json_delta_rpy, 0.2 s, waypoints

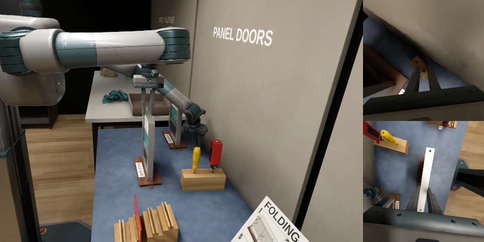R 476 25 298, -1 0 -100, -100 -2 1, 23. L 801 182 33, 30 29 -91, 70 -71 0, 22. Base. Camera 318 -1051 676, 27 90 -35, 96 -26 8

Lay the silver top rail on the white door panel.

{"right": {"position": {"x": -0.2, "y": 0.6, "z": -1.8}, "rotation": {"roll": 0.2, "pitch": -0.4, "yaw": 0.0}, "grip": 0.34}, "left": {"position": {"x": 0.8, "y": -0.5, "z": -0.4}, "grip": 0.00}, "base": {"forward": -0.1, "left": -0.2, "turn_left": 0.0}}
